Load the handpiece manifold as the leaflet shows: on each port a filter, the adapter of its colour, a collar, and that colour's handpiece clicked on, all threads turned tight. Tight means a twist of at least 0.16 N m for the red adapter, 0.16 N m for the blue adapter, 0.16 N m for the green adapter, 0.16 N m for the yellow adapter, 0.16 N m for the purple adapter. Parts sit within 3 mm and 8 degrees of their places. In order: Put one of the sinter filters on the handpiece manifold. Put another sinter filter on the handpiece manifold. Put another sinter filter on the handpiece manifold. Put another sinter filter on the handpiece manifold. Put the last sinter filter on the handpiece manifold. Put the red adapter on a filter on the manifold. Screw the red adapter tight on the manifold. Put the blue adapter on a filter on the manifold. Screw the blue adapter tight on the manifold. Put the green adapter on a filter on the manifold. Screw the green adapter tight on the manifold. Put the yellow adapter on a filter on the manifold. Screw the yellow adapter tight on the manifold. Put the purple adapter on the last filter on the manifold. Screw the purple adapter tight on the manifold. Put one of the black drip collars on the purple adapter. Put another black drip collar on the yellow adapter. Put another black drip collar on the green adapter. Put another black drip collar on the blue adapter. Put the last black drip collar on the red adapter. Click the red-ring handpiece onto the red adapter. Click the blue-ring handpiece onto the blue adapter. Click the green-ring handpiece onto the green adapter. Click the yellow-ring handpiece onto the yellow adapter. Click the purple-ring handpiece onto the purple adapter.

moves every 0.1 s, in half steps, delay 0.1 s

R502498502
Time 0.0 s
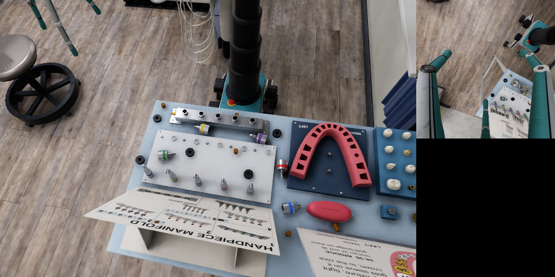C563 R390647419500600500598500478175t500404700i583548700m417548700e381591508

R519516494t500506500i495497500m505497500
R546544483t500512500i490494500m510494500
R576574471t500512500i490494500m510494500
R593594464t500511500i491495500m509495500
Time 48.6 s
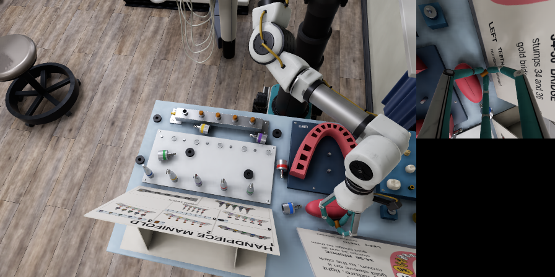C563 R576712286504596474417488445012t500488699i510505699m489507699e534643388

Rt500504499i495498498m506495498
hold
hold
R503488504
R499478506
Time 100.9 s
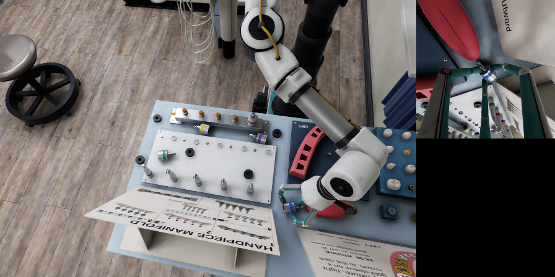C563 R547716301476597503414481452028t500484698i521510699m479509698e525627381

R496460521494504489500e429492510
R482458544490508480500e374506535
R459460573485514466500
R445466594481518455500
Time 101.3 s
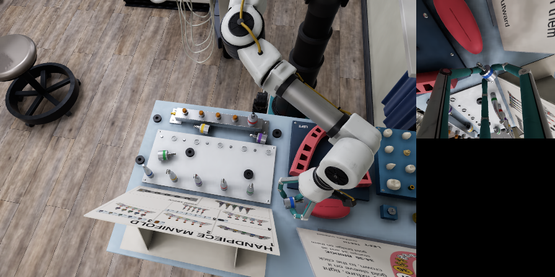C563 R546710305484599499412485456028t500484698i521510699m479509698e513626383

R434470611479522445500
R428472622478524439500
R425474629481526434500e323518699
R426476631482526430500e344498716
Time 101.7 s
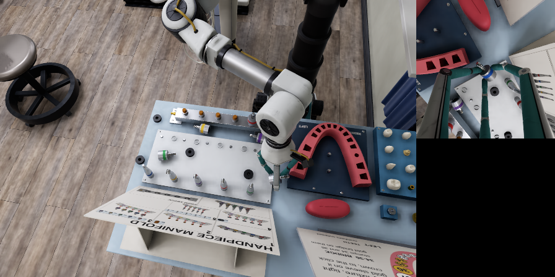C563 R536706323515598486406510468028t500484698i521510699m479509698e478632406

R427476630484524430500e368476721
R429480630486522429500e393454716
R431480627488520429500
R432482621491518431500i485493495m513497497
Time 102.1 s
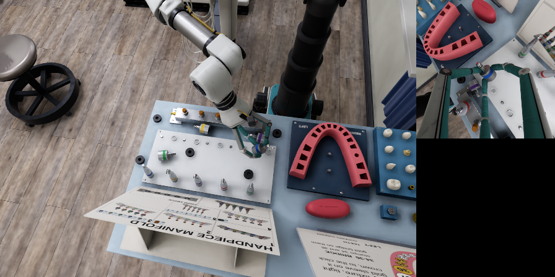C563 R525701345551582472414546479028t500484698i521510699m479509698e453630444

R432484613493518432500e467442645
R437486606496516436500e486464617
R442490599496512440500
R454502580496508450500
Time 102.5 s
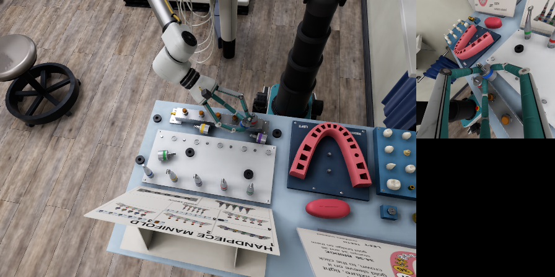C563 R516698363573558464434573484028t500484698i521510699m480509699e445619471

R466518557497506462500
R482522532498502478500
hold
R501502506499500496500
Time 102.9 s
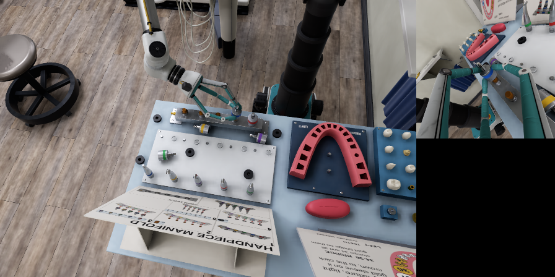C563 R510699374584537459454587485028t500484698i521510699m480509699e446619479

hold
R502498502500500500500
hold
hold
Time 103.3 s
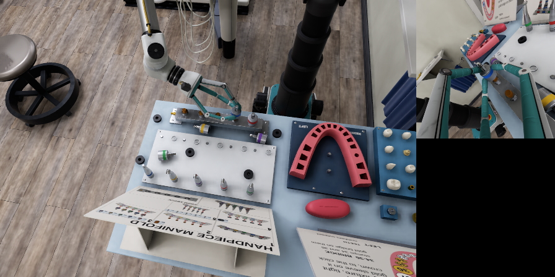C563 R510699375584536459455588484028t500484698i521510699m480509699e446620479

Rt500504499i484494495m513497496
hold
hold
R502502502
R502506502
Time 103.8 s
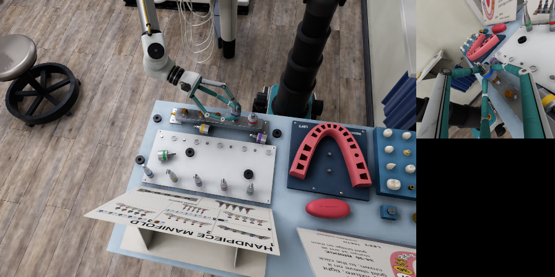C563 R510699374584536459455588484028t500484698i521510699m480509699e446620479

R500512502
R502514502
R502516502
R502516502
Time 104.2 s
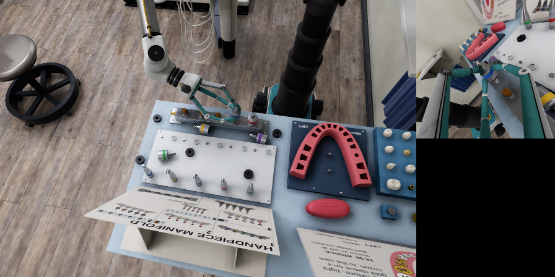C563 R509701374584536459455588484028t500484698i521510699m480509699e447622479

R502516502
R503516504
hold
R502504502
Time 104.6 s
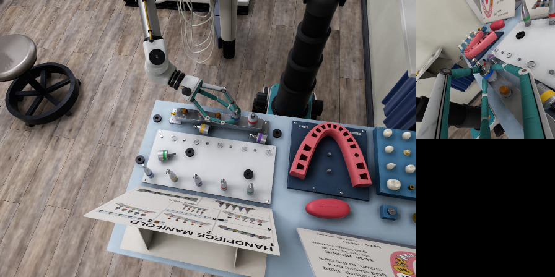C563 R509705375584536460455588484028t500484698i521510699m480509699e448624478

hold
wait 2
Rt500502500i492497498m507499499
R502496502498500500500t500499500i500500501m500500501
Ri501500500m499501500
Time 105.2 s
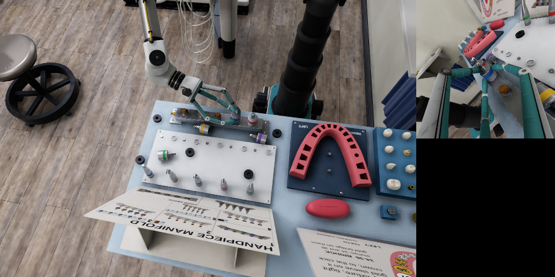C563 R509705375584536459455588484028t500484698i521510699m480509699e448625478

Rt500498500i501501500m499501500
Rt500497500i501501499m499501499
Rt500497500i502501499m498501499
R495490505t500491501i505503500m494504500
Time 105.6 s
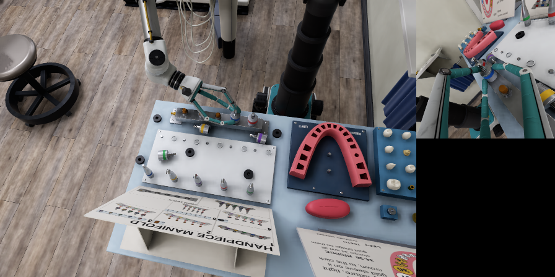C563 R509705375584536459455588484033t500482698i523511700m477511699e448625478

R486480511502500500500t500495501i500501500m499502500
R474462523t500496501m501501501
R470452534497498505500m504500501
R474448534474486521500
